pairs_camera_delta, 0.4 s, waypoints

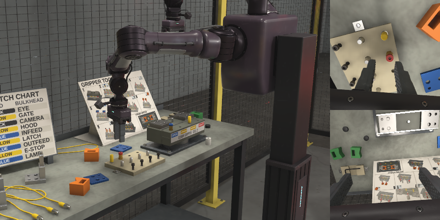R 36 -286 2101, -1 97 25, -62 19 -76, 110. L -176 107 1786, -1 97 25, -55 -22 81, 31. Base. Camera 657, 1 -97 -25

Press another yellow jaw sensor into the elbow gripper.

R: position x=+0 y=+0 z=+0 rotation rx=+0.0 ry=+0.0 rz=+0.1 | L: position x=-29 y=+35 z=-18 rotation rx=-0.1 ry=-4.1 rz=-0.8 | base forward=+0 left=+0 turn_left=+0.0
